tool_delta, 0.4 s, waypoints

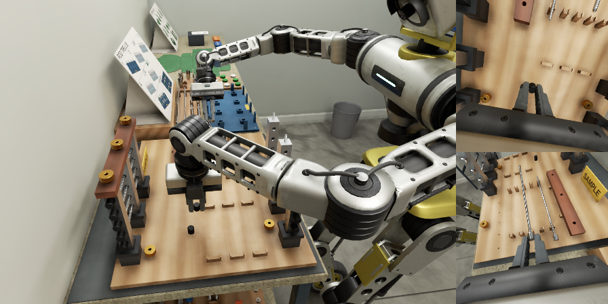R -65 477 889, 9 71 -70, -99 0 -12, 12. L -75 486 487, -3 99 15, 99 1 13, 14. Base. Camera 1419, 0 57 82, 100 1 0

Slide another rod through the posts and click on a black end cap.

R539388447500501500488 L453557458499552499486
